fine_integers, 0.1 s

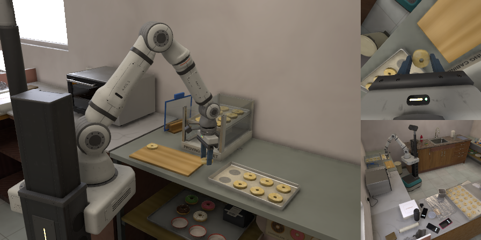R 398 -324 72, -1 1 -100, 76 65 0, 49. Base. Camera -822 -640 719, 88 32 -35, 34 -94 2
39751,-32397,7226,-13185,-28385,-90,4893,0,0,0

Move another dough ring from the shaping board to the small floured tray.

42178,-37377,7098,-13773,-28204,-80,4803,-13,0,0
